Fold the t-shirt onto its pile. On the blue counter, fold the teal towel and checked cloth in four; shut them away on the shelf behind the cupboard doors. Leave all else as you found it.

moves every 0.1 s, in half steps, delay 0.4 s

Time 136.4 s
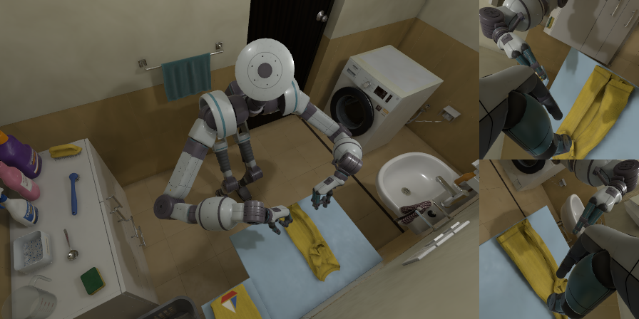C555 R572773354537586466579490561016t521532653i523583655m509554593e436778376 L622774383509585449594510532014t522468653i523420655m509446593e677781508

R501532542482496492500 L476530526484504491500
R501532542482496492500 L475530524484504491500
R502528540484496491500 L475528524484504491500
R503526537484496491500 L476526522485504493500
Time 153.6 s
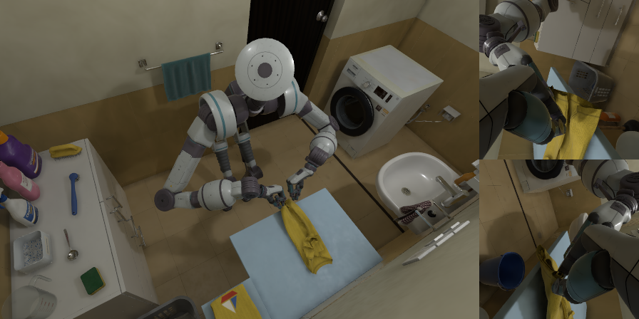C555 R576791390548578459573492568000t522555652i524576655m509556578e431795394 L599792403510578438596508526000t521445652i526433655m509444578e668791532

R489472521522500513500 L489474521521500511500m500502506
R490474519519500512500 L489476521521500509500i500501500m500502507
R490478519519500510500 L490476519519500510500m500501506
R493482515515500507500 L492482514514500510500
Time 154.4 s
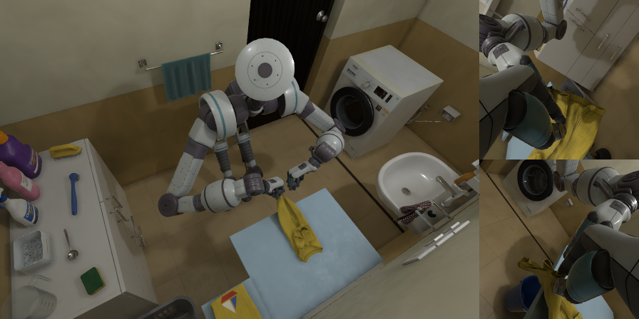C555 R571781399534593483575484564000t522555652i524576655m509556578e438790384 L594782412496593463594516529000t520449652i525432655m509445582e673786521

hold
Li500502499
Li500502499
Li500502499
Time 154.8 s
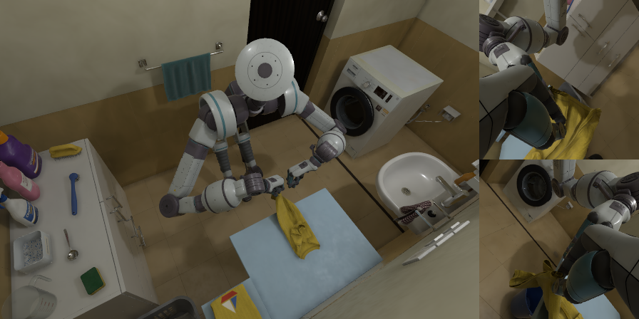C555 R570780401531594488575483563000t522555652i524576655m509556578e440790384 L593781413493594467594517530000t520449652i525432655m509445584e674785519

hold
hold
hold
Lt501497499
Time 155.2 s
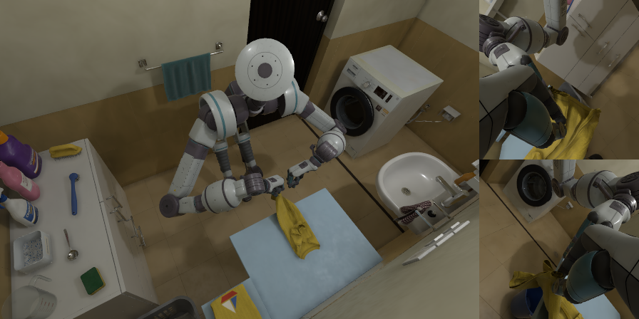C555 R570780401531594488575483563000t522555652i524576655m509556578e440790384 L593781413493594467594517530000t521449652i526432655m509445585e674785519

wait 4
L514512510496502500500e499500530
L530524518493506498500e502494561
L542532525491508499500e503488580
L543530524489508500500
L541532523489508500500
L540530521491506499500
L540530521491506499500
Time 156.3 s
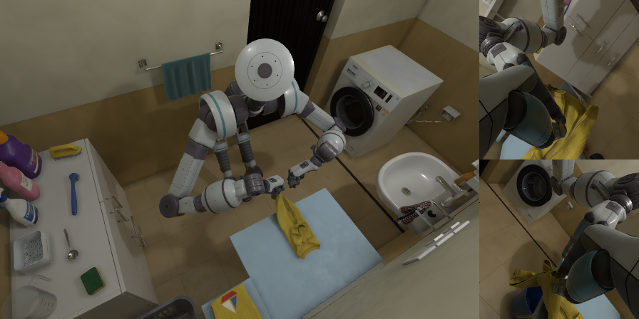C555 R570780401532594488575483563000t522555652i524576655m509556578e440790384 L596783415493593465595517528000t521448652i526432655m509445585e674785525

L538528522491506499500
L525520514493506498500
L510508505497502499500
hold
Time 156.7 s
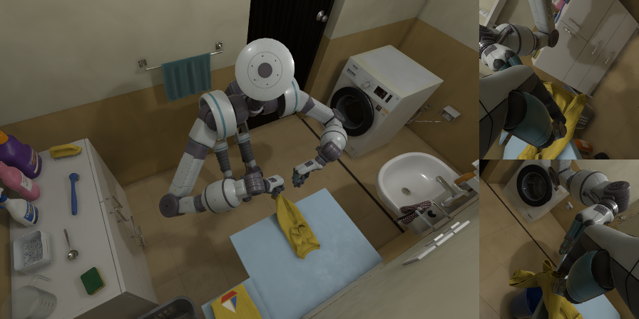C555 R570780401532594488575483563000t522555652i524576655m509556578e440790384 L604789419491591458596519521000t521448652i526432655m509445585e674781541

hold
hold
Lt500499500i500501500
Lt500510503i499487503m500502510
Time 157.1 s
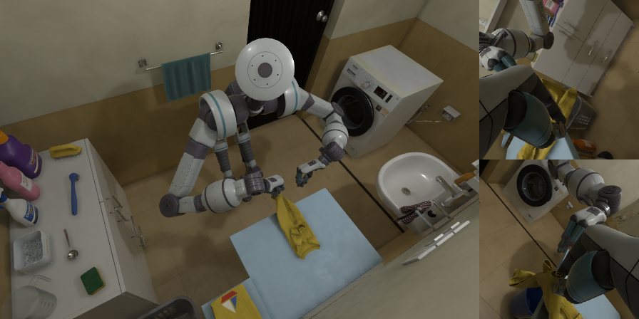C555 R570780401531594488575483563000t522555652i524576655m509556578e440790384 L609793422490588454597519516000t521448652i526432655m509445585e674778550

Lt499529505i500466504m499495535
Lt501547503i503448500m497457563
Lt501553498i505457497m497426557
Lt501538496i504468494m497431533
Lt500524495m501459507
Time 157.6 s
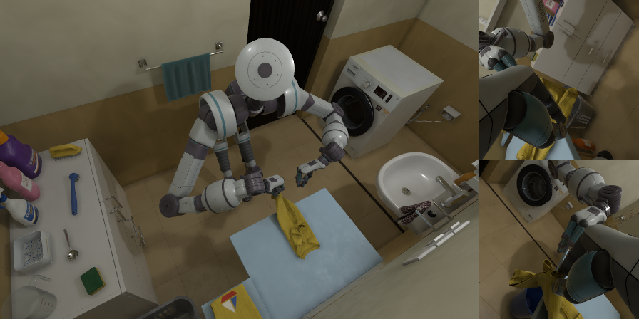C555 R570780401531594488575483563000t522555652i524576655m509556578e440790384 L610793422491589455597519517000t521453653i525426657m509447590e674777550

Li501490497m501486500
hold
Lt500501500i501500500
Li500501500
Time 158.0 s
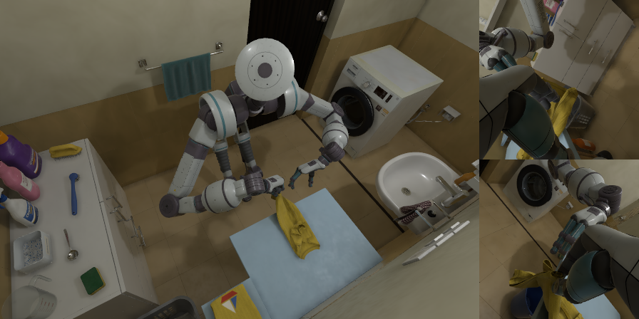C555 R570780401531594488575483563000t522555652i524576655m509556578e440790384 L609793422491589455597519517110t521508654i529376655m505378655e674777549

hold
Lt501499501i499504501m500501500
L499504503496500500500t500496501i500507501m500504500
L498512505492500497500t500493501i500510501m500508500
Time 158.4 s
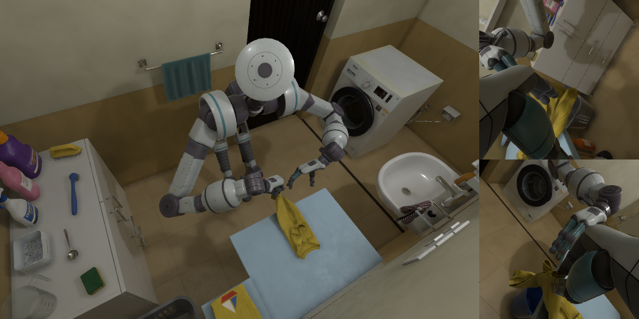C555 R570780401531594488575483563000t522555652i524576655m509556578e440790384 L609793422491589455597519517119t521514652i530370653m506370655e674777549

L497520508485498493500t500489501i500510500m500510500
L495524510479498491500t500488501i500510500m500511500
L494530513475498490500i500505500m500511500
L493534511475498490500t500495499i500505500m500505500
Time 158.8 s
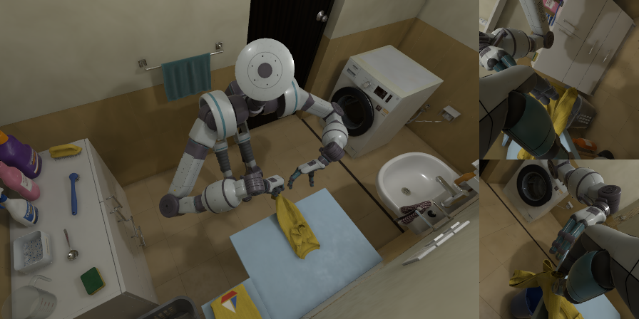C555 R570780401531594488575483563000t522555652i524576655m509556578e440790384 L609794422491588453597519516117t521512652i530376655m506372655e674777550

L493536511472496489500t500498498m500505500
L495536510472496489500t500503500m500501500e462506564
L494536513472498489500t500493501i500507501m500506500
L494536513472498489500t500498500i500501500m500501500
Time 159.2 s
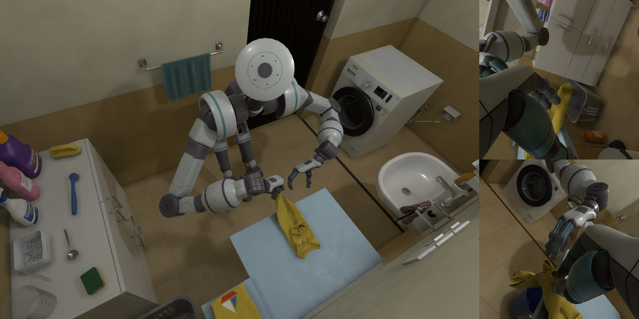C555 R570780401532594488575483563000t522555652i524576655m509556578e440790384 L609799424497581441598515515092t521498655i530387655m506386655e671777559

L493536511474496488500t500498499i500499500
L493536511474496488500t500500499
L492534512472496489500t500496500i500503500m500502500
L488534513472496489500t500499500i500499500m499500500
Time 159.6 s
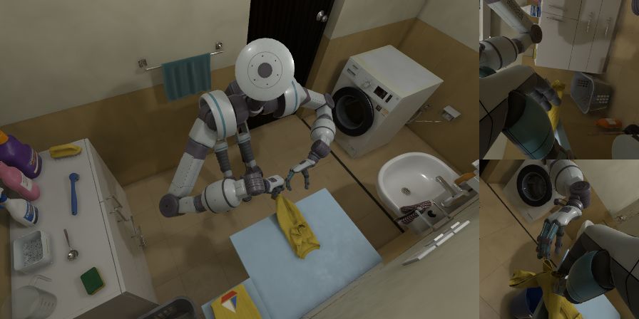C555 R570780401532594488575483563000t522555652i524576655m509556578e440790384 L608806425504568426598510514085t521496654i530392655m506390655e663778572

L477526513474492488500i500499500
L466518513475490490500m500499500e430530546
L456510514474488493500e420534548
L454506515474486493500e418530544
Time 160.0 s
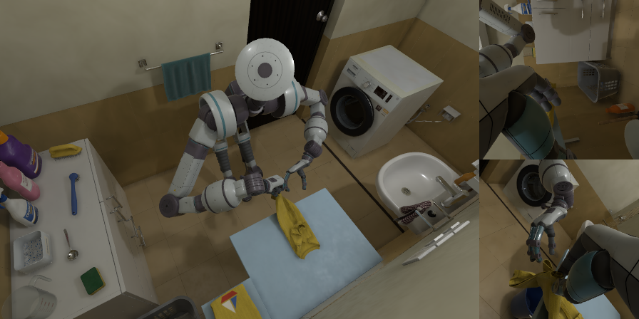C555 R570780401532594488575483563000t522555652i524576655m509556578e440790384 L607812427511552415599505515083t521494653i530391655m506390655e655778583

L453506516476486492500e427522538
L452506514476486492500e441514531
R500500500 L449508513476488492500e455510521
L449508511476488494500
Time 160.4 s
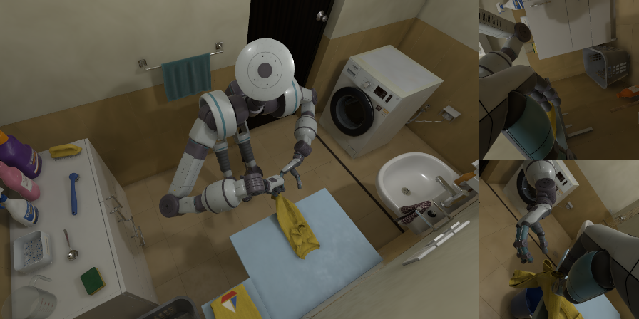C555 R570780401531594488575483563000t522555652i524576655m509556578e440790384 L600815429520534408598502522085t521494653i530389655m506390655e642783592

L448502503481486494500
L444494489488486496500
L444490481492488497500e345564509
L441488475495488498500e343556498
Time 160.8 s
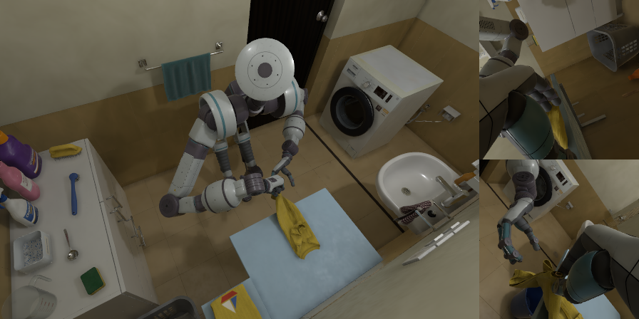C555 R570780401531594488575483563000t522555652i524576655m509556578e440790384 L590816432530516406595501531085t521495653i530389655m506390655e628787598

L444486470497486499500e339548488
L450486470499488498500e351536484
L459490477501490497500e382522483
L474494487500494500500e429512488
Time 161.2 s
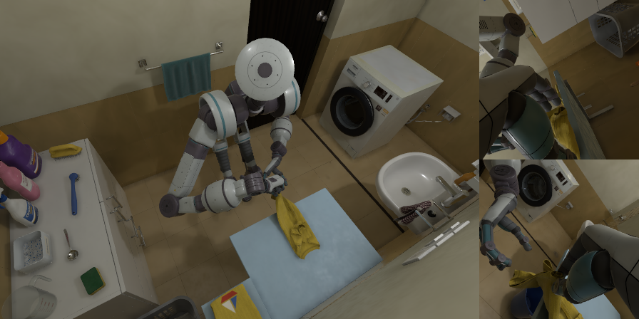C555 R570780401531594488575483563000t522555652i524576655m509556578e440790384 L579815430540507409592501540085t521495653i530389655m506390655e605797601

hold
hold
L502500499
hold
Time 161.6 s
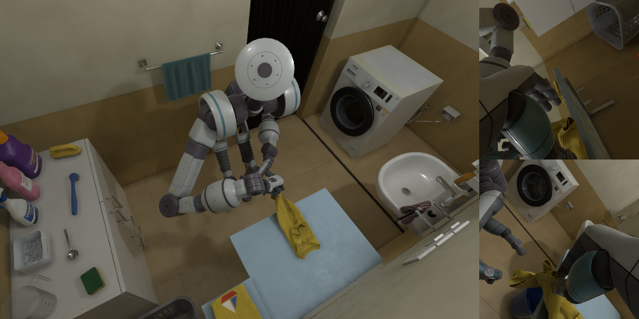C555 R570780401531594488575483563000t522555652i524576655m509556578e440790384 L570813425548506412588500548085t521495653i530389655m506390655e576804598

hold
hold
hold
hold
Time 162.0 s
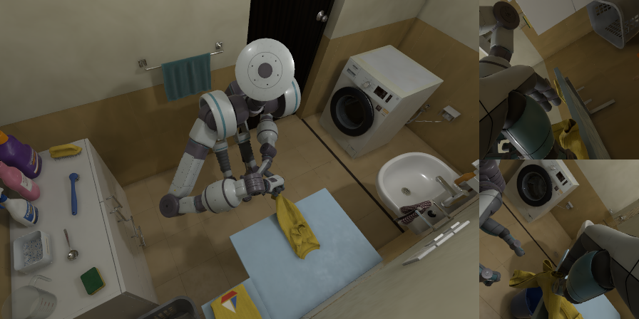C555 R570780401531594488575483563000t522555652i524576655m509556578e440790384 L570813424548506413588500548085t521495653i530389655m506390655e572805597

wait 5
L504500494t500499500m500501500
L508498486t500496500i500504500m500505500
L511498479t500492500i500507500m500508500
L515496473t500489500i500510500m500510500
L518496470t500496500i500504500m500505500
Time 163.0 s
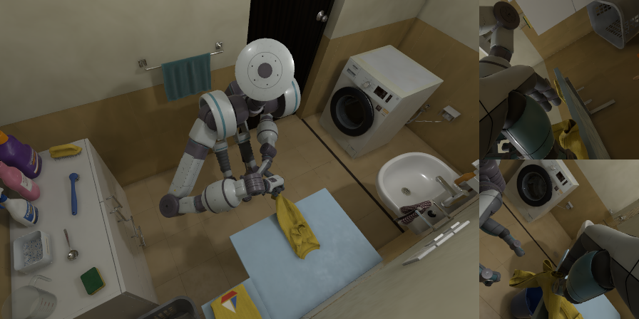C555 R570780401531594488575483563000t522555652i524576655m509556578e440790384 L570813424548506412588500548085t521495653i530389655m506390655e572805597

L520496467t500497500i500505500m500505500
L518498468t500497500i500504500
L517498470
L512498476
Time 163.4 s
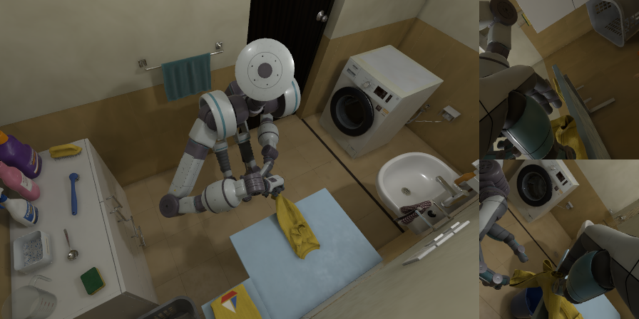C555 R570780401531594488575483563000t522555652i524576655m509556578e440790384 L572812420548506413588500548068t521486653i530397655m506398655e572808593

L510496481t500491499i500506499m500505499
Lt500499500i500501500m500501500
Lt500501500i500499500m500499500
L500500500
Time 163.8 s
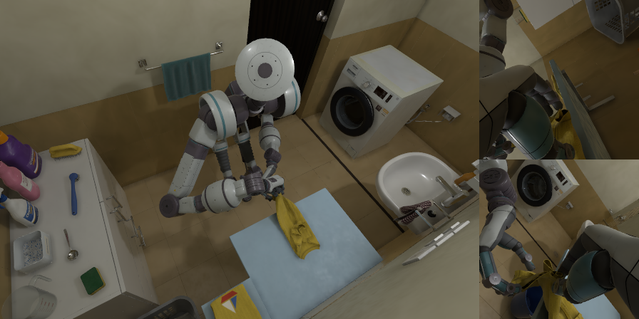C555 R570780401531594488575483563000t522555652i524576655m509556578e440790384 L576811413548506413588500548061t521483653i530401655m506402655e572814586

hold
hold
hold
Lt500497500i500503500m500503500
